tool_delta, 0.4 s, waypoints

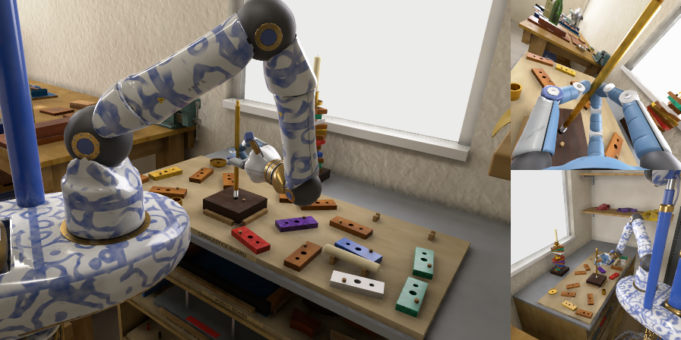R -21 317 962, -54 0 84, 84 -6 54, 5, tips 0 -17 146, 3 5 145, -8 5 143. Base. Camera 499, 2 36 93, 100 -5 0

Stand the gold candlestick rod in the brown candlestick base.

R498501500500500500495t500517491i484486486m514492490 B500500500
